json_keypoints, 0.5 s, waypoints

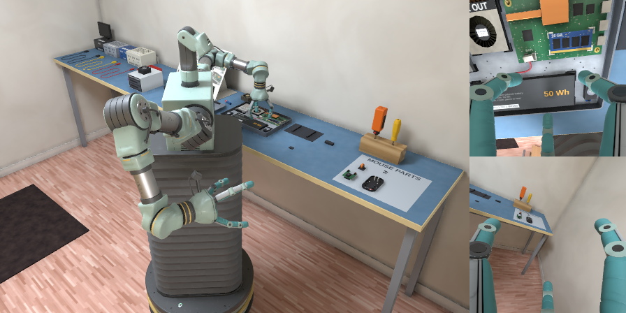R 177 -486 1100, 88 47 -8, 47 -88 -4, 142, tips 0 -82 147, 71 41 147, -71 41 147. L 329 477 888, 0 0 -100, 93 -37 0, 90, tips 0 58 147, 44 -25 147, -44 -25 147. Base. Camera 137 -1358 1788, 3 84 -53, 100 -4 -1
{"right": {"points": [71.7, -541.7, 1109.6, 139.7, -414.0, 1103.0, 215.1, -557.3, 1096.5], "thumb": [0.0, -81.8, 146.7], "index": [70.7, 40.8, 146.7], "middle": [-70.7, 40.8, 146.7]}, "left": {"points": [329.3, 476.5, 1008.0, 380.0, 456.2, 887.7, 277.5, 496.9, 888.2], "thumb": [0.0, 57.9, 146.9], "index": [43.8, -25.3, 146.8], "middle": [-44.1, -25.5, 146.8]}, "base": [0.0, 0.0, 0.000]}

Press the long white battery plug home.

{"right": {"points": [71.5, -541.8, 1109.5, 139.4, -414.1, 1103.1, 214.9, -557.4, 1096.3]}, "left": {"points": [332.8, 491.4, 1007.5, 367.6, 491.7, 887.5, 298.1, 492.6, 887.5], "thumb": [0.0, 39.4, 140.9], "index": [23.5, -13.3, 132.1], "middle": [-23.8, -13.4, 132.2]}}
